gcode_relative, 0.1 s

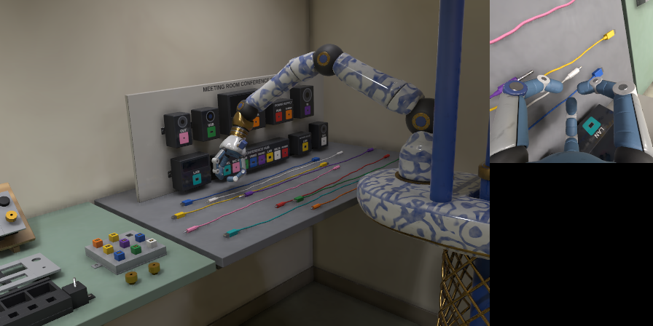R 605 301 69, -4 56 -83, 83 48 28, 24, tips 0 -23 133, 16 9 133, -16 9 133. Base. Camera -556 1262 526, 71 -65 -26, -69 -73 -5

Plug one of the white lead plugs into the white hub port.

G91 G1 X0.3 Y3.7 Z-7.5 A0.2 B0.2 C-0.5 S19.5
M100 (thumb) 0.0 -1.8 -0.5
